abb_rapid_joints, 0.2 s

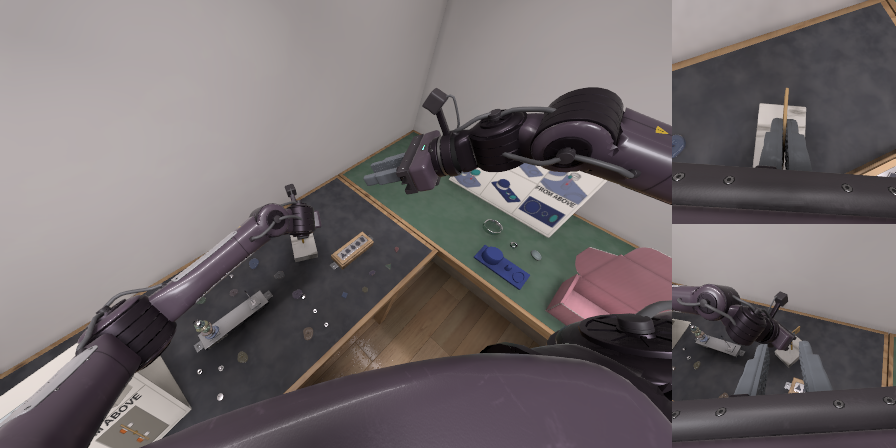R joints 34 95 -26 133 -37 13 -89, 471 -192 1279, 53 63 -57, 76 -64 0, 30. L joints 48 9 -66 71 -35 -63 -83, 618 -35 983, 58 -1 -81, -1 -100 0, 3. Torso joints 899. Base. Head -15 52. Camera 128 -22 1602, 59 -16 -79, -26 -97 0
T_ROB_R: MoveAbsJ [34.4,94.9,-26.2,132.7,-37.3,12.9,-88.8], vmax, fine, tool0;
T_ROB_R: g_MoveTo 30.1;
T_ROB_L: MoveAbsJ [48.1,9.0,-65.7,71.0,-35.3,-63.2,-82.9], vmax, fine, tool0;
T_ROB_L: g_MoveTo 2.8;
Set_torso [898.7];
Set_base [0.0,0.0,0.0];
Set_head [-15.0,52.1];

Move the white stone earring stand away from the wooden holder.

T_ROB_R: MoveAbsJ [34.4,95.1,-26.3,132.7,-37.2,12.9,-88.7], vmax, fine, tool0;
T_ROB_L: MoveAbsJ [48.0,9.1,-65.3,71.6,-35.9,-63.6,-82.8], vmax, fine, tool0;
T_ROB_L: g_MoveTo 0.1;
